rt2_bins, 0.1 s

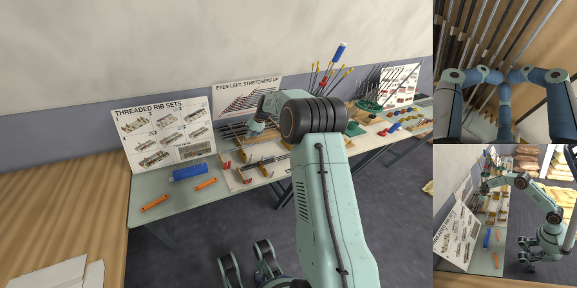R 642 -208 18, 30 1 -95, -95 -1 -30, 8, tips 0 -12 132, 11 6 133, -11 6 133. Base. Head -18 45. Camera 86 185 586, 67 -22 -71, -31 -95 0

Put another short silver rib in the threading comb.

0 128 128 128 128 128 128 251 128 125 128 128 128 128 129 128 128 128 128 128 128 128
